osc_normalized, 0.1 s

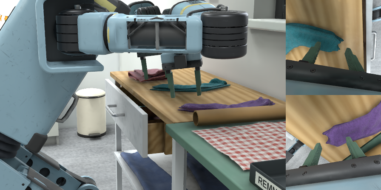R 396 -142 833, 12 -6 -99, 88 -45 14, 65. L 398 152 834, 12 -6 -99, -89 43 -14, 65. Base. Camera -18 -1200 1085, 25 94 -22, 97 -26 0

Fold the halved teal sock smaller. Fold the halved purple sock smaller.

[0.002, 0.003, -0.058, 0.000, 0.000, 0.000, -0.18, 0.000, 0.002, -0.058, 0.000, 0.001, 0.017, -0.17, 0.000, 0.000, 0.000]
